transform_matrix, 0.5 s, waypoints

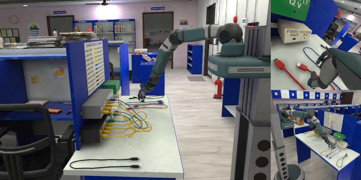R 562 -457 37, 23 11 -97, 44 -90 0, 18, tips 17 24 107, 17 70 108, 6 43 74. Base. Camera 398 1186 546, 12 -96 -24, -99 -11 -3
matrix: 0.865 0.444 0.233 0.562 0.428 -0.896 0.115 -0.457 0.260 0.001 -0.966 0.037; gripper: 0.018; thumb: 0.017 0.024 0.107; index: 0.017 0.070 0.108; middle: 0.006 0.043 0.074
base: 0.000 0.000 0.000

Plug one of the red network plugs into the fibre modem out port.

matrix: 0.866 0.443 0.232 0.574 0.428 -0.897 0.113 -0.452 0.258 0.001 -0.966 0.032; gripper: 0.013; thumb: 0.017 0.028 0.106; index: 0.017 0.066 0.107; middle: 0.006 0.043 0.072
base: 0.000 0.000 0.001
